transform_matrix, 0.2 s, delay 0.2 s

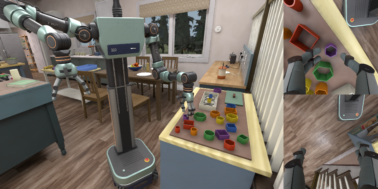R 363 -369 309, 0 0 -100, 0 100 0, 126, tips 0 -75 146, 12 74 147, -12 74 147. L 454 276 69, 0 0 -100, -99 17 0, 50, tips 0 34 146, 12 -33 147, -12 -33 146. Base. Camera 1076 -342 534, -84 40 -36, 45 89 -5
right matrix: -1.000 -0.001 -0.002 0.363 -0.001 1.000 0.002 -0.369 0.002 0.002 -1.000 0.309; gripper: 0.126; thumb: 0.000 -0.075 0.146; index: 0.012 0.074 0.147; middle: -0.012 0.074 0.147
left matrix: -0.168 -0.986 0.001 0.454 -0.986 0.168 0.002 0.276 -0.002 0.000 -1.000 0.069; gripper: 0.050; thumb: 0.000 0.034 0.146; index: 0.012 -0.033 0.147; middle: -0.012 -0.033 0.146
base: 0.000 0.000 0.000

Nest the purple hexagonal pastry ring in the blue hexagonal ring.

right matrix: -1.000 0.000 -0.003 0.363 0.000 1.000 0.001 -0.369 0.003 0.001 -1.000 0.309
left matrix: -0.170 -0.985 0.000 0.453 -0.985 0.170 0.002 0.275 -0.002 0.000 -1.000 0.051; gripper: 0.032; thumb: 0.000 0.022 0.146; index: 0.012 -0.021 0.147; middle: -0.012 -0.021 0.146
